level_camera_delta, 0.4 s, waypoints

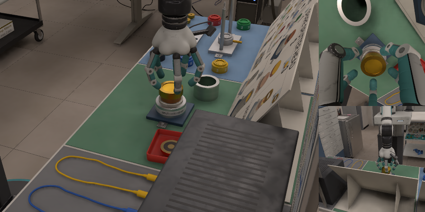R 31 566 939, 0 100 0, -52 -1 -85, 73, tips 0 -45 146, 41 -17 146, 29 34 147, -23 38 146, -42 -10 146. Base. Camera 664, -1 57 82, 100 1 0

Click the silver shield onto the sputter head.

R572503561500469500508t500497501i504501500m500505500r495502500l497496500 B500500500
